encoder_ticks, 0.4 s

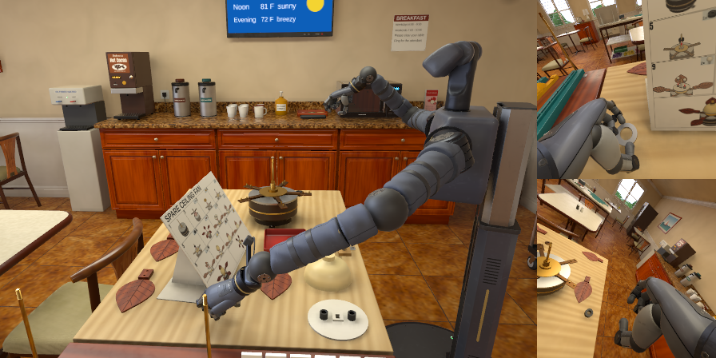R joints 74 71 -36 112 71 -90 32, 521 -368 1174, 17 0 -99, 99 0 17, 16, tips 18 25 107, 17 69 108, 7 44 74, -10 40 66, -22 39 60. L joints 65 68 -97 55 121 -18 11, 597 593 788, 24 -34 -91, -83 -56 0, 22, tips 17 -21 107, 17 -71 108, 6 -44 66, -10 -41 60, -21 -40 54. Torso joints 673. Base. Camera 148 1316 1437, 36 -88 -32, -92 -38 -1
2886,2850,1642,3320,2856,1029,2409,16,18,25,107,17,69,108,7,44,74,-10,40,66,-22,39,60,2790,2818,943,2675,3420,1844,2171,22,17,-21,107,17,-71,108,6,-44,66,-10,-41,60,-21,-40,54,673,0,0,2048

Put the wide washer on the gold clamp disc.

2886,2850,1642,3320,2856,1029,2409,16,18,24,106,18,69,108,7,44,73,-10,40,66,-21,39,60,2954,2936,870,2944,3173,1784,2375,7,17,-25,105,18,-66,106,6,-45,65,-11,-42,58,-21,-41,53,673,0,0,2048
